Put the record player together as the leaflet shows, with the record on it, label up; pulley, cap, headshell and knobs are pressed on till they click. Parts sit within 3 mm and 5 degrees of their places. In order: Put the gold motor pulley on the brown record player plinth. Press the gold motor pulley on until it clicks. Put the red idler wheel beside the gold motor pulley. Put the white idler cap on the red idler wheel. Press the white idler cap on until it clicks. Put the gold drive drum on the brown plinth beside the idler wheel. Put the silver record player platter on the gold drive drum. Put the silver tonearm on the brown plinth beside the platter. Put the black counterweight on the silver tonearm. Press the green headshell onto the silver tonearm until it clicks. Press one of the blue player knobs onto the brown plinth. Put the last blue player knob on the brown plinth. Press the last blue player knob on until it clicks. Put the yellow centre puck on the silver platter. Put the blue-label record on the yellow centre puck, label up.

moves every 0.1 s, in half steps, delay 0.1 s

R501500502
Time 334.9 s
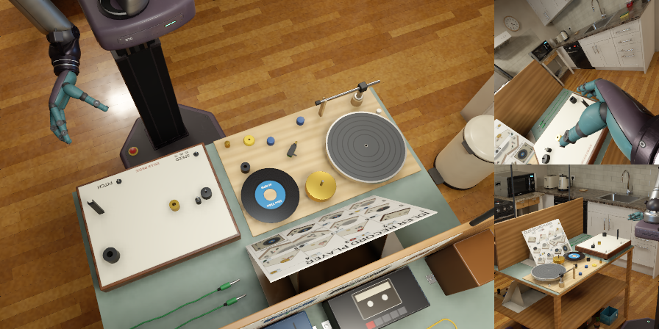C566 R400716378567539437430507429096t515488623i521606624m504606625r487607622l472604602e365612428

B499504498
B496514494
B492527489
B488539485
B485549481
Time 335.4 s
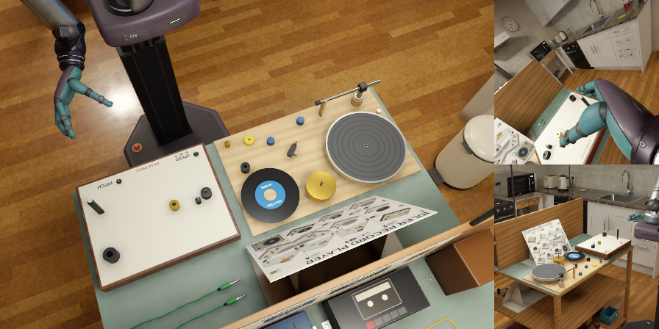C566 R403717383566539436428507431096t515488623i521606624m504606625r487607622l472604602e369612432

B484556478
B484559476
B484558476
R499500498 B485554478
B487547481
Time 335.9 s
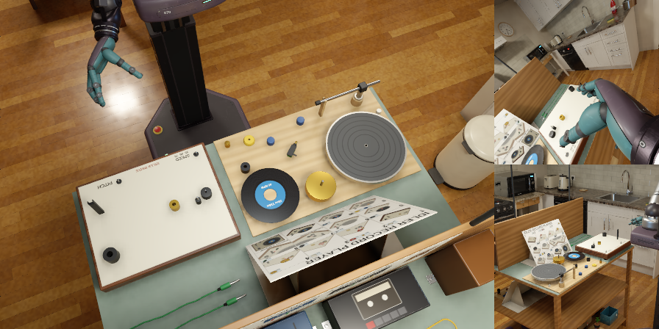C566 R419716406560539430423507437096t515488623i521606624m504606625r487607622l472604602e388612457

B489537485
B492524490
B497511495
hold
hold
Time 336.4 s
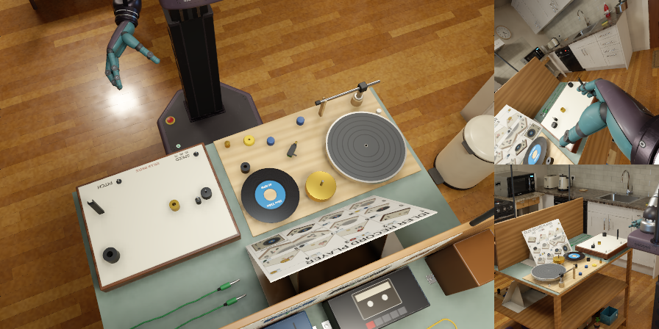C566 R428716416557539428420507440096t515488623i521606624m504606625r487607622l472604602e400612470

hold
hold
hold
hold
hold
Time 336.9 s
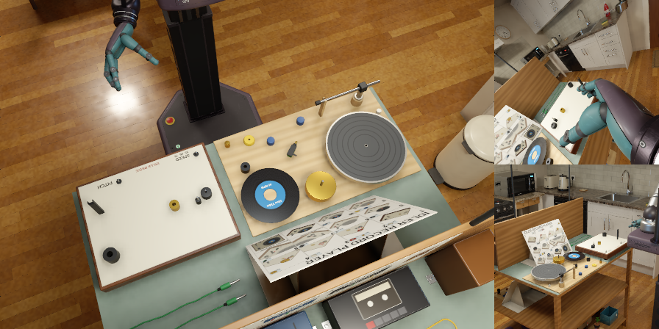C566 R427716416557539428420507440096t515488623i521606624m504606625r487607622l472604602e400612470

hold
Ri499500500m500496500
Ri497500500m500476497r500484501l500495502
Ri496500500m501450480r500456492l502471507
Ri495500500m502446456r502439465l506443491
Rm502468457r503454448l507443463
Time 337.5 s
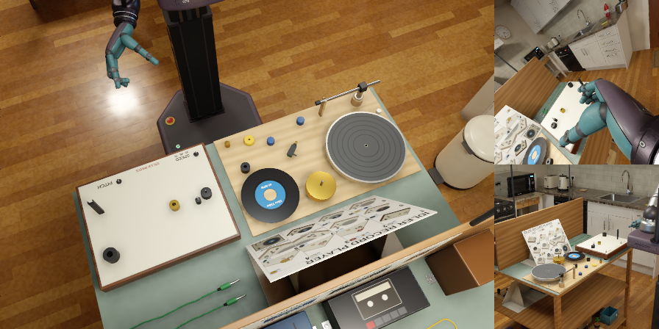C566 R427716416557539428420507440082t515488623i518605624m505565613r487572618l473584609e400612470

Rm501489475l504469455
Rr501497482l500493469
Rm500499495l500500490
Rr500501496l501501495
Rr500501496
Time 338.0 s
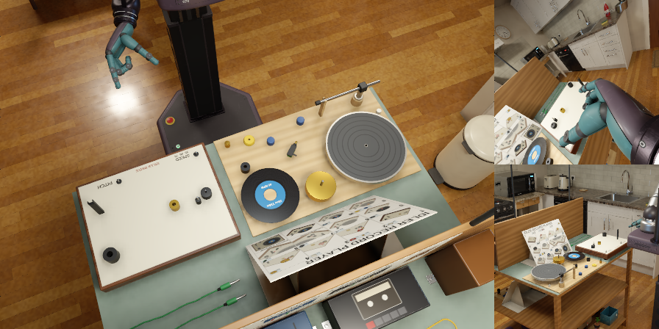C566 R427716416557539428420507440072t515488623i515605624m506544576r490539570l478538562e400612470

R503500501l500500499
R510502501502498496500l500500499
R523506500505492492500l501500500
R539512499509486485500l501500500
R556520499514482477500
